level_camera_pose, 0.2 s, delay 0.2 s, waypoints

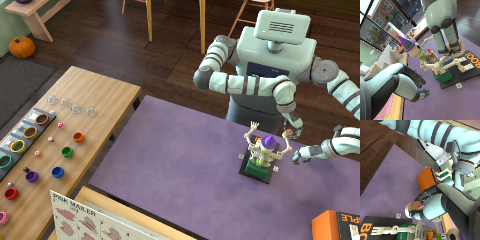R 379 872 523, -4 100 -2, 57 1 -82, 22, tips 14 23 105, 19 57 106, 2 58 107. L 392 875 397, -1 100 0, 100 1 -6, 13, tips 13 -26 104, 18 -52 106, 3 -52 106. Base. Camera 1098, -6 82 56, 100 7 0
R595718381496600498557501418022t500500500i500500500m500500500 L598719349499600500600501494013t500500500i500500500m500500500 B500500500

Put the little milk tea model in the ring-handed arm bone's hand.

R595717381496600498557501418026t500497500i500503500m500503500 L610711352499600500600501494059t499525500i500474500m500475500
